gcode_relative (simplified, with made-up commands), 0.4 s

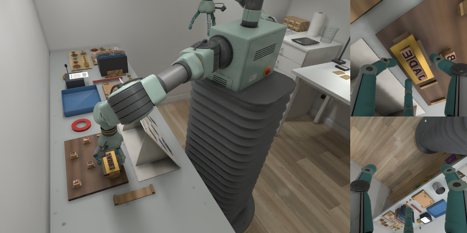R 409 -193 1214, 0 0 -100, 0 100 0, 142, tips 0 -82 147, 71 41 147, -71 41 147. L 191 554 858, 1 1 -100, 31 95 1, 71, tips 0 58 147, 31 -19 147, -31 -19 147. Base. Camera -451 821 1591, 58 -55 -61, -67 -74 4

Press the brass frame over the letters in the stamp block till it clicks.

T2 G91 G1 X0.1 Y-0.2 Z20.4 A0.0 B0.0 C0.0 S103.2
T2 M100 (thumb) 0.0 6.3 0.0
T2 M100 (index) 23.3 -13.3 0.1
T2 M100 (middle) -23.3 -13.3 0.1
